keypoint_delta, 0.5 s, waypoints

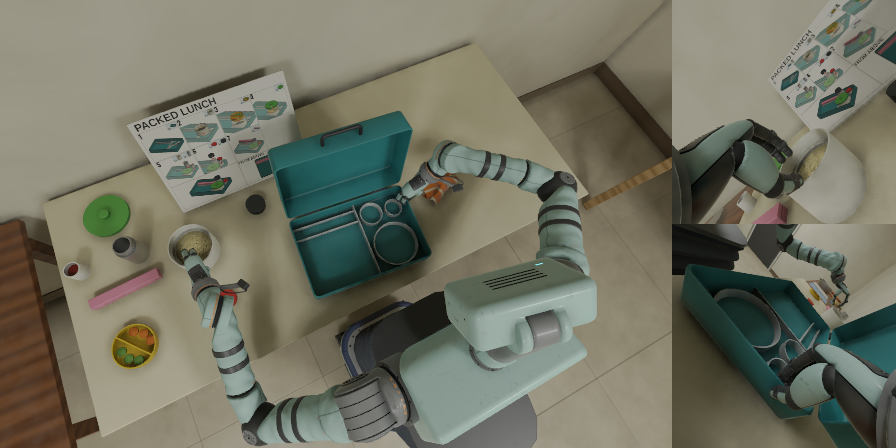R 263 997 417, 0 100 0, -90 0 -45, 0, tips 14 35 104, 18 45 105, 5 45 106. L -323 937 208, -30 88 38, 55 48 -68, 24, tips 12 -21 104, 18 -58 105, 4 -58 105. Base. Camera 1823, 5 95 32, 100 -5 0

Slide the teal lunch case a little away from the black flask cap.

R501496500505500503497500499t500499500i500501500m500503500 L501500500502501497497497503t500500500i500500500m500500500 B500500500
